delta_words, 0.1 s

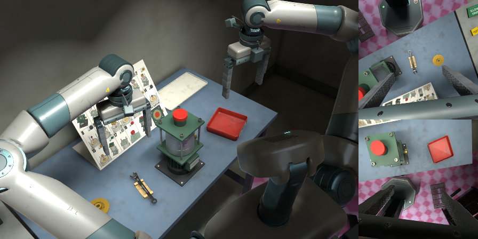R 208 668 851, 0 100 0, 85 0 52, 128. L -158 743 680, 0 100 0, -85 0 -52, 128. Base. Camera 1088, 0 69 72, 100 0 0

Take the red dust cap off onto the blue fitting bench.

R right 1 away 1 tipaway 0 L right 1 away 1 tipaway 0 B501493463
